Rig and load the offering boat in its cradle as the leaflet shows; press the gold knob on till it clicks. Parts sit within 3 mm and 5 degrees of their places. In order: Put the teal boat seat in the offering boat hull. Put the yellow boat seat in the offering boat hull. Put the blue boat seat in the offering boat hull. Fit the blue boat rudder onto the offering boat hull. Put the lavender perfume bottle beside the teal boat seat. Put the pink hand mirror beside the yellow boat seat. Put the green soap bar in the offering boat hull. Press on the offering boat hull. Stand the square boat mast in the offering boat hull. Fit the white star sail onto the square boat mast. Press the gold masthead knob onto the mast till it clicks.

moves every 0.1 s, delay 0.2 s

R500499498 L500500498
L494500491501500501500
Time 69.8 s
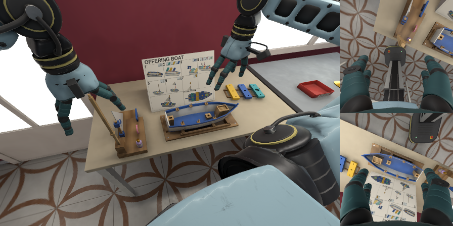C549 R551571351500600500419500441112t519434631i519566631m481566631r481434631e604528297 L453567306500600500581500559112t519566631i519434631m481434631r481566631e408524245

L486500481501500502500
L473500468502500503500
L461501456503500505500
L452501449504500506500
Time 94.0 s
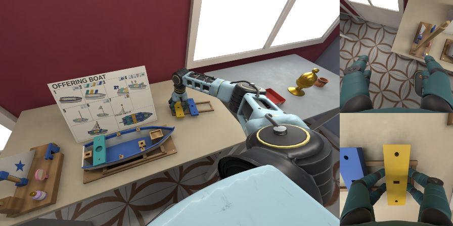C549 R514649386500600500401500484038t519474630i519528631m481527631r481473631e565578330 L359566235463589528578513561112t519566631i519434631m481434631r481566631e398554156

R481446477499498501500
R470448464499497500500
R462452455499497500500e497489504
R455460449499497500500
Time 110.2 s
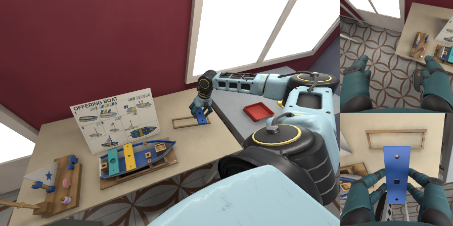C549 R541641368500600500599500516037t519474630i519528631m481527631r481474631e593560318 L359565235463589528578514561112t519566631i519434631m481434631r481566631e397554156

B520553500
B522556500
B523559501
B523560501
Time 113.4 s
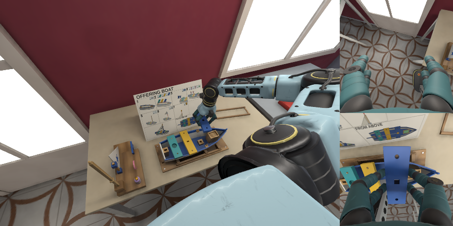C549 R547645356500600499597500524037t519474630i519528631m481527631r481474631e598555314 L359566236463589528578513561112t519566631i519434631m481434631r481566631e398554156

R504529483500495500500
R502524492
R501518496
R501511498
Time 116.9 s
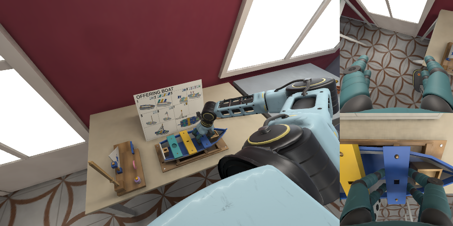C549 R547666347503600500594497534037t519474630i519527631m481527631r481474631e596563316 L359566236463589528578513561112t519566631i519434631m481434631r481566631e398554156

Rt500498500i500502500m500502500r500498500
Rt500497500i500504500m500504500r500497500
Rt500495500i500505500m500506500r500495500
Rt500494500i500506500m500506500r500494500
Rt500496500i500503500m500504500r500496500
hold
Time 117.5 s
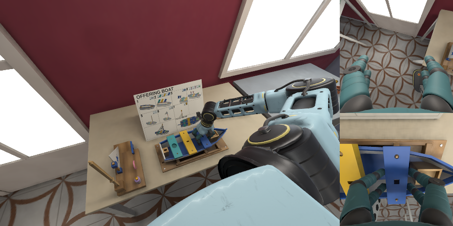C549 R547666347503600500594497535045t519470631i519531631m481531631r481470631e596563316 L359566236463589528578513561112t519566631i519434631m481434631r481566631e398554156

R500494499
R500482499
R497468499t500509500i500491500m500490500r500509500
R488456497t500512500i500488500m500488500r500512500
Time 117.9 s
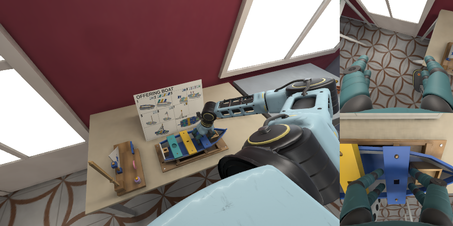C549 R547666346503600500594497535052t519466631i519534631m481534631r481466631e596562315 L359566236463589528578513561112t519566631i519434631m481434631r481566631e398554156

R475452494t500512500i500488500m500488500r500512500
R458456490499501501500t500502500i500497500m500497500r500503500
R444464488t500509497i500486496m500485496r500514496
R434474487t500502500i500498500m500497500r500502500
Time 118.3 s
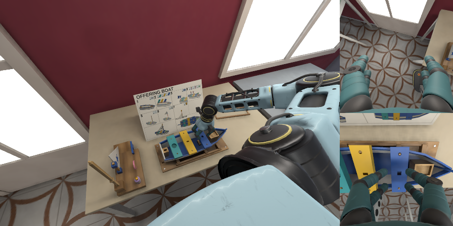C549 R544654346503600501594497534032t519477631i519525631m481525631r481476631e598557314 L359566236463589528578513561112t519566631i519434631m481434631r481566631e398554156

R429481487t500510497i500485495m500485495r500515495
R428487488499500500500t500499502i500502502m500502502r500498502
R427491488t500504499i500493498m500492498r500507498
R426495489499501501500t500497502i500505503m500506503r500494503e442538522
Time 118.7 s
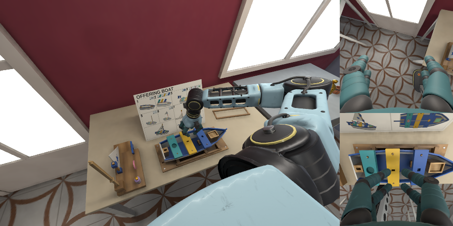C549 R524644342502600500594498534019t519482630i519517629m481516630r481483629e592565319 L359566236463589528578513561112t519566631i519434631m481434631r481566631e398554156

R426498489499501501500t500498501i500504502e436533519
R426502490m500506502e432529515
R426505491499500501500e430525510
R426508492499500501500r500499500e428521505
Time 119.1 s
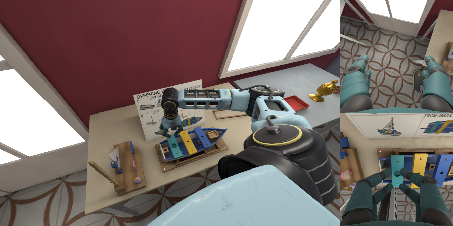C549 R500643339502600498594498533018t519482631i519516630m481516631r481484630e574578327 L359566236463589528578513561112t519566631i519434631m481434631r481566631e398554156

R427511493
R428515493499500500500
R431520493
R436526493499501500500
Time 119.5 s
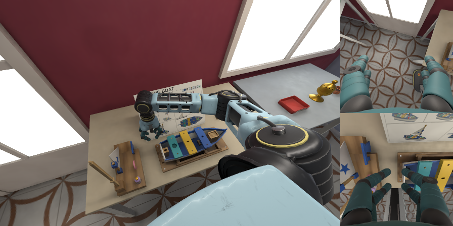C549 R476645336502600496594499533021t519481631i519519631m481519631r481481631e551586329 L359566235463589528578513561112t519566631i519434631m481434631r481566631e398554156

R446531493
R463534494
R479532495
R492527497
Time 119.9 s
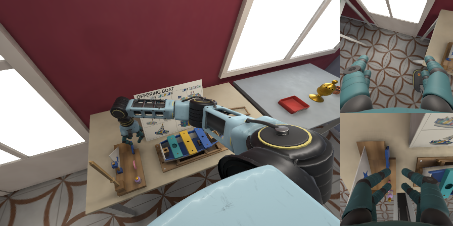C549 R455653334504600494595498532021t519481631i519519631m481519631r481481631e528589324 L360566235463589528578513561112t519566631i519434631m481434631r481566631e399554156

R499521499
R502513500500500501500
hold
hold
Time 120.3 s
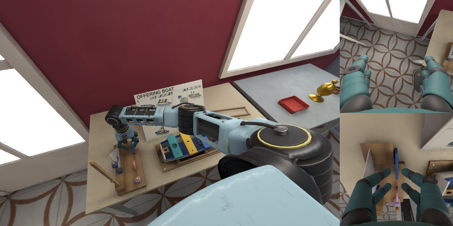C549 R449662333503600494595499532021t519481631i519519631m481519631r481481631e521591320 L360566235463589528578513561112t519566631i519434631m481434631r481566631e399554156

hold
hold
hold
hold
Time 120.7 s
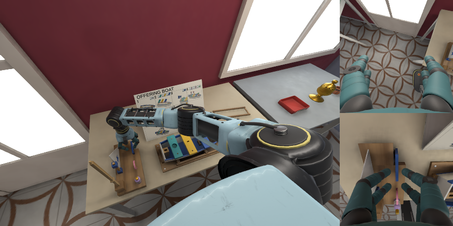C549 R449663333503600494595499532021t519481631i519519631m481519631r481481631e520592319 L360566235463589528578513561112t519566631i519434631m481434631r481566631e399554156

hold
hold
R502499500
R502499501
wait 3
R503508499
R504516499500500501500
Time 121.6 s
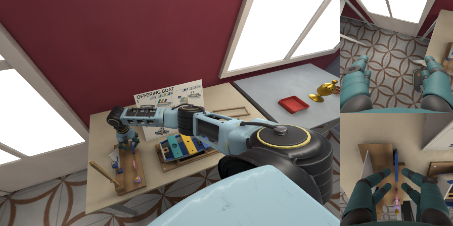C549 R449663333503600494595499532021t519481631i519519631m481519631r481481631e521592319 L360566235463589528578513561112t519566631i519434631m481434631r481566631e399554156

R504523499
R503525500
R503521500
R502516500t500505500i500495500m500494500r500505500
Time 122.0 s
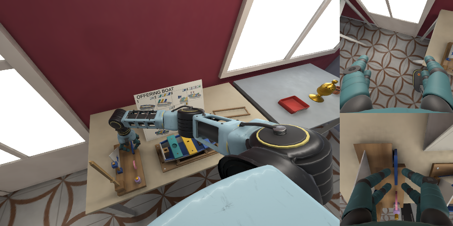C549 R450669333502600494595500532021t519481631i519519631m481519631r481481631e520593318 L360566235463589528578513561112t519566631i519434631m481434631r481566631e399554156

hold
Rt500505500i500495500r500505500
Rt500505500i500494500m500494500r500505500
Rt500505500i500495500m500494500r500505500
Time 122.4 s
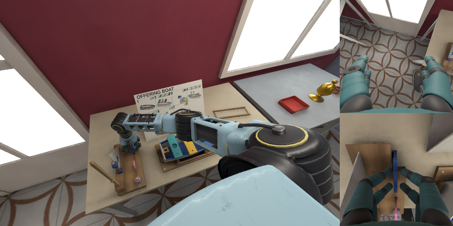C549 R450674334502600494595500532014t519485631i519515631m481514631r481485631e519594316 L360566235463589528578513561112t519566631i519434631m481434631r481566631e399554156

Rt500505500i500495500m500494500r500505500
Rm500494500r500505500
Rt500505497i500491496m500491496r500508496
Rt500515492i500477487m500477487r500522488
